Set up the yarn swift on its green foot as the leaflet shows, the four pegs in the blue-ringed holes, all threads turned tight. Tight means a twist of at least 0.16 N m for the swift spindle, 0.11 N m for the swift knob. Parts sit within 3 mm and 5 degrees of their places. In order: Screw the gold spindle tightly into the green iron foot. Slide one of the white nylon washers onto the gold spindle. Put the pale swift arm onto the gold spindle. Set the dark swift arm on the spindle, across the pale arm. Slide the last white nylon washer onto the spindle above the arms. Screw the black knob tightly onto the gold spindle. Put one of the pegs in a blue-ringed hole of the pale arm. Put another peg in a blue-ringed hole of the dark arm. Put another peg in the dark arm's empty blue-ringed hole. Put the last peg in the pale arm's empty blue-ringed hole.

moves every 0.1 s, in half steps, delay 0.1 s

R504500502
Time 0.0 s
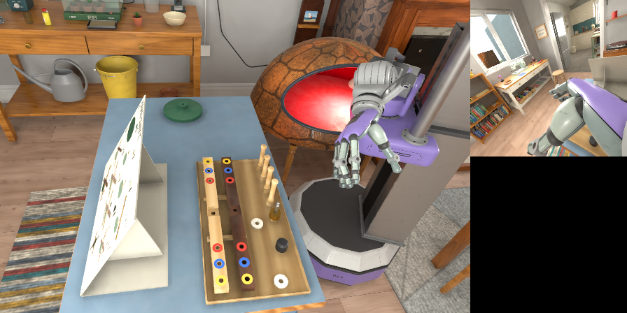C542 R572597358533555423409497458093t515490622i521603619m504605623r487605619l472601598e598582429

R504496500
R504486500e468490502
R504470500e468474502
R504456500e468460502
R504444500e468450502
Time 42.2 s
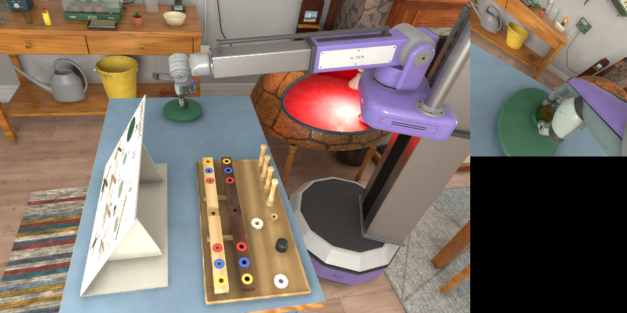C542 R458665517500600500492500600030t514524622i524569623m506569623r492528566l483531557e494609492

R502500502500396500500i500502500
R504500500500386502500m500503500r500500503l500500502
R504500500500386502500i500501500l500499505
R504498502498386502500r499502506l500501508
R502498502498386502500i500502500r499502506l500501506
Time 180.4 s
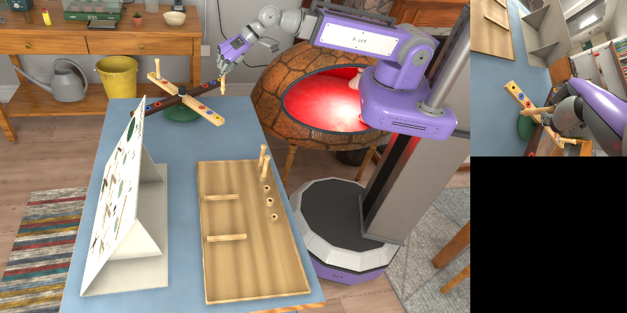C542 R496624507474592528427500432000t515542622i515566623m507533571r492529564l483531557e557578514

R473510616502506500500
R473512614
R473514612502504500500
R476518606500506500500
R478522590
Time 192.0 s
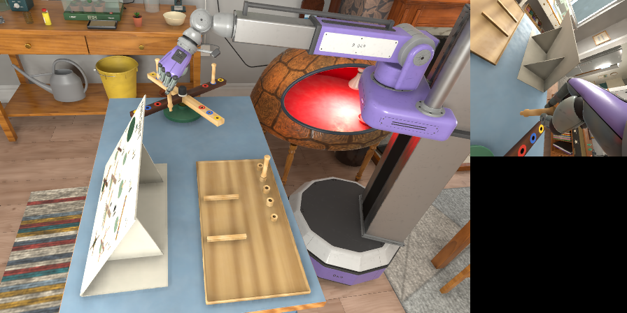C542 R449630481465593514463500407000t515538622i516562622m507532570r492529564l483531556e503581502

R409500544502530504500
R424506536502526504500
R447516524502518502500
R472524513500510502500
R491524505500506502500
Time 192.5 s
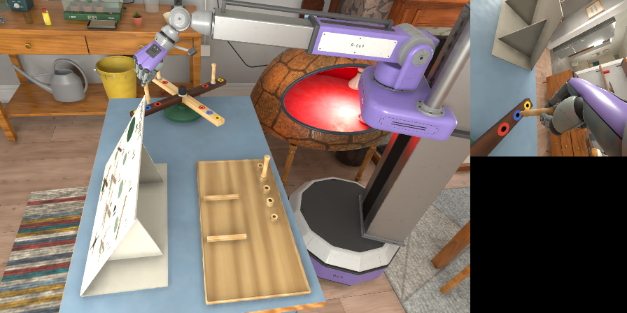C542 R432632489468592521446500416000t515538622i516562622m507532570r492529564l483531556e490582505

hold
hold
hold
hold
R506504503500500502500
R509506505
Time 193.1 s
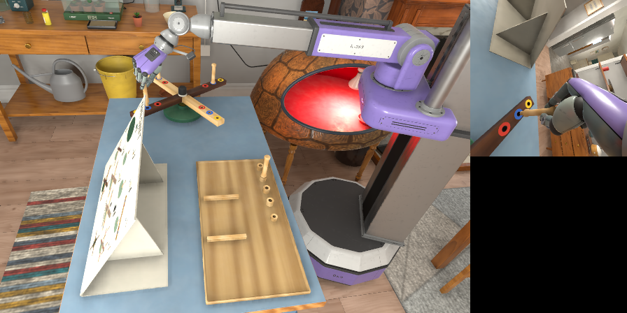C542 R431634489467592521445500416000t515538622i516562622m507532570r492529564l483531556e490585504

R511508505500500504500
R506506503
R500508502
R496506502
R498506502
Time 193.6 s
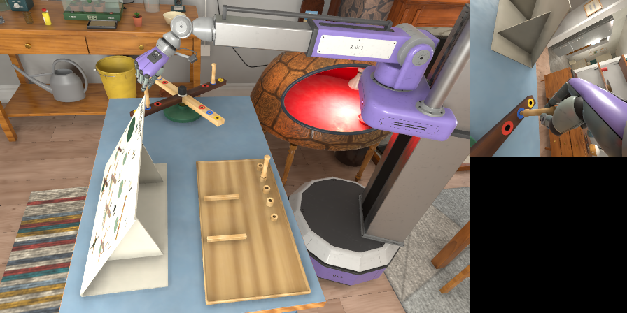C542 R432636490466592521445499416000t515538622i516562622m507532570r492529564l483531556e492587505

R500506500
R502508500
hold
hold
R502500502
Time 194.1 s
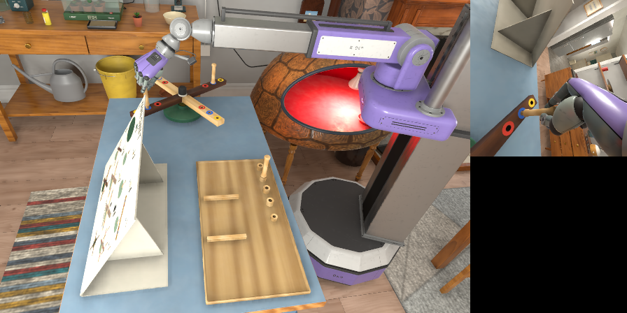C542 R431637490466592521445499416000t515538622i516562622m507532570r492529564l483531556e491588505

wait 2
R502502500
R504506500
R504510500
R502512502t502510497i502490498m500501499
R502512502t501504499i501496499m500500499
R502510500t500499500i500501500m500500501r499500500
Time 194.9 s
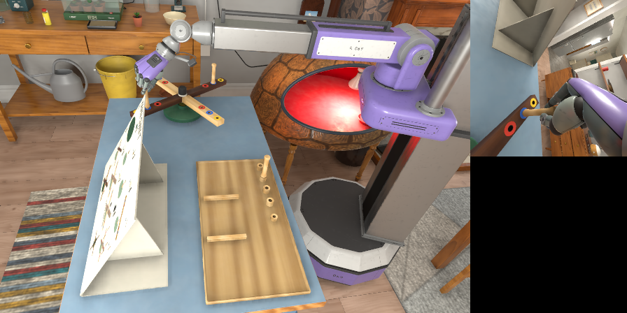C542 R431640490466592521445499416000t516538622i516562622m507532570r492529564l483531556e491590505

Rm500499501r500500499
Ri499501500r501500500
R502500502t500500499i500501500r500500499
Rt500498499i500503500
Rt500491500i500507501m500501503r499500503l500500502
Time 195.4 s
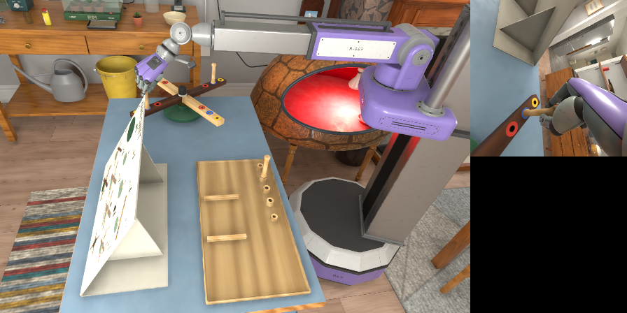C542 R431641490466592521445499416000t515536622i516564622m507531571r492529565l483531556e491591505

Rt499487500i499510500m500502509r500499505l500500508
Rt499487500i499511500m500502509r500501509l500500506
Rt500491500i500507500m500501505l500501509
Ri500502500m499501503l500501505
Rm499501503r500501503
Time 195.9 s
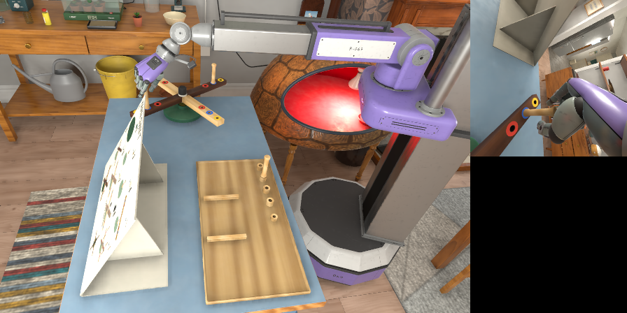C542 R431641490466592521445499416018t515522622i515576623m507533580r492529574l483531565e491591505

Rr500501503l500501502
R506490499m500501503l500501502
R511476493m500501503r499501502l500501504
R517458488m500501503
R522444484m500501503l500500502
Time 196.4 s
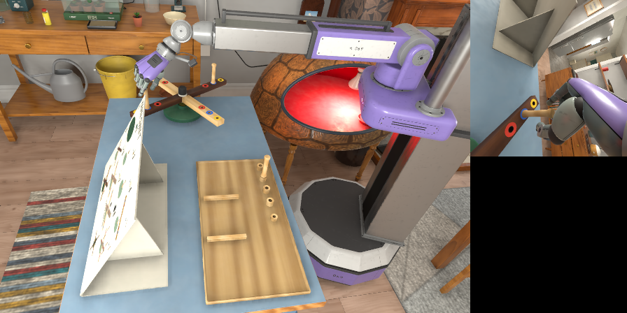C542 R433637489466591521445499416020t515520622i515575623m506535584r491531578l482532569e493587504

R539446476498492502500m500501502l500500501
R566458463498482504500l500500501
R592476454499474506500m500501501
R604488451499472506500
R606496453500470504500t500503500i500495500
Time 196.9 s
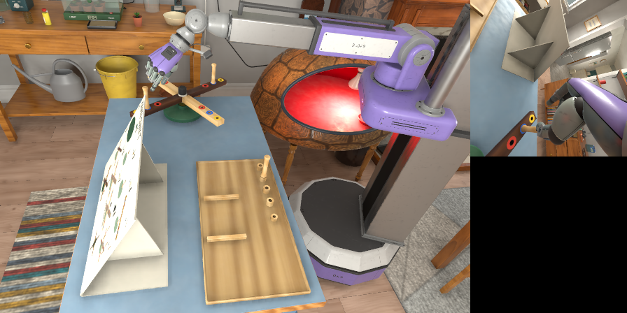C542 R449628479460590515458496409021t515520622i515575623m506536587r491531578l482532570e508581500

R606500451500470500500t500502500i500493500
R604502451500470498500t501506499i501489499m500499498r500500498l501500499
R606506451502472496500t500502500i500499500m499500500r500500499l500500501
R606508451502472496500t500502500m500500501
R606508451500470496500m500500501
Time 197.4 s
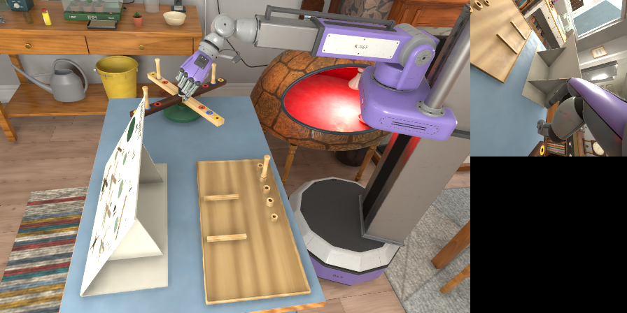C542 R475628466457590506482498402013t516524622i515569623m506536587r491531578l482532570e528582494

R606510451501470494500
R606510449501470494500
R604512449503470494500
R604514449500470496500
R604514451500472496500
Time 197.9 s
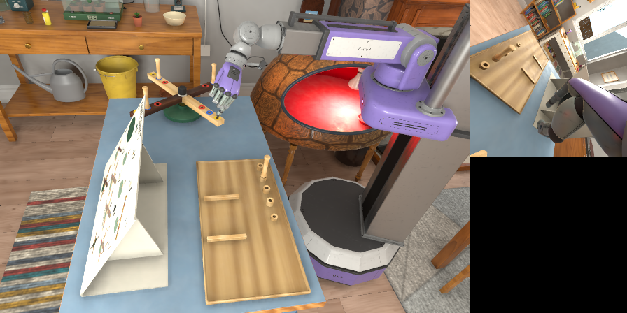C542 R500631452460591497507499400014t515524622i515570623m506536587r491531578l482532570e545584487

R604516451500472496500
R602516449500470498500
R602520449500470498500
R602522449500470498500
R598524451500472498500
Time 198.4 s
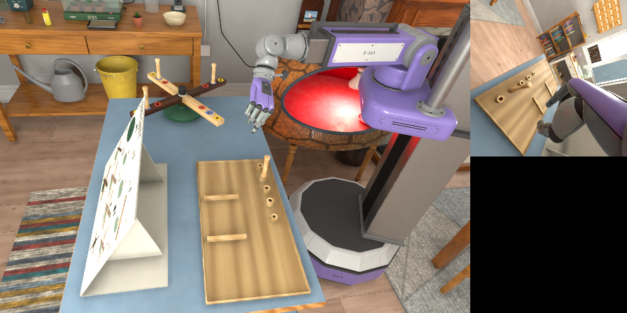C542 R525635439462592488531500405014t515524622i515570623m506536587r491531578l482532570e561587479

R583528455500474498500
R565532461500478498500
R542534470500484498500
R516534482
R501526494
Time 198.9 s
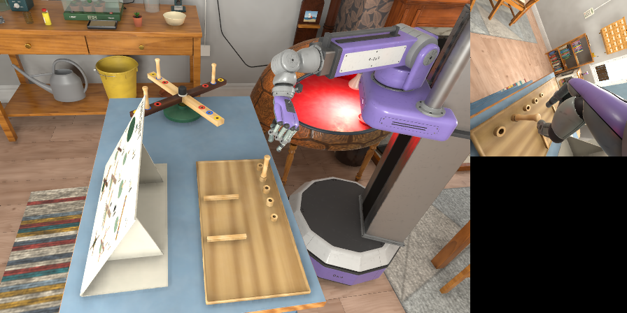C542 R539642430465592483546500411014t515524622i515570623m506536587r491531578l482532570e568593472

R498514498
hold
hold
hold
R494518497
R487534494
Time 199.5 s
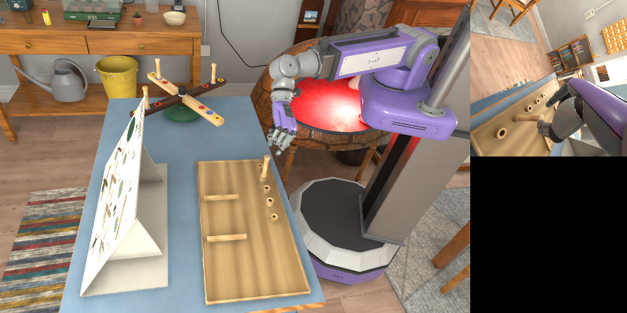C542 R538644430466592482546500411014t515524622i515570623m506536587r491531578l482532570e567595472

R483546492500498502500
R485546492t500502500i500495499
R489536495t500505500i501492499
R492526495i500494499
R498514498t500504500i500499500
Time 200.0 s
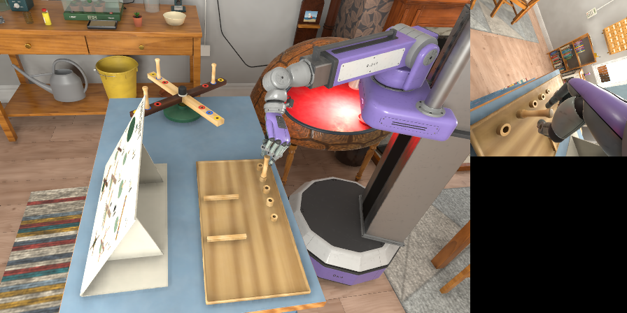C542 R534654428465592482547500412008t516527622i516564622m506536587r491531578l482532570e562603470

R502506500500502500500t500504500
hold
R502500500500500500500t499504500i500499500
Rt499504500
Rt499504500
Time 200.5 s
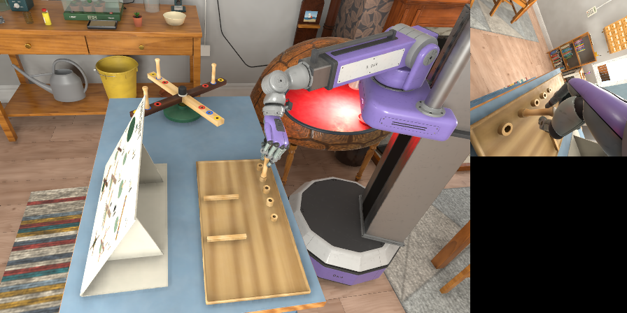C542 R534656428465592482546500411003t515533622i515564623m506536587r491531578l482532570e562604470

Rt500504500i500497499
Rt500504500i500496499
Rt500504500i500498500
Rt501502499i500502501
Rt501506497i500496500m500499497r500499497l501500498
